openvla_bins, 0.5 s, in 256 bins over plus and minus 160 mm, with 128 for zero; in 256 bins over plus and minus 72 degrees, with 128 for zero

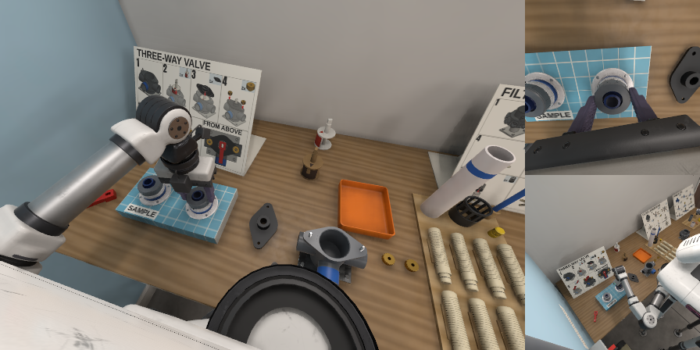R -159 51 516, 0 63 78, 99 8 -7, 56. Base. Camera 1334, 0 -63 -78

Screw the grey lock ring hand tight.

128 128 128 128 115 113 152 128 128 128
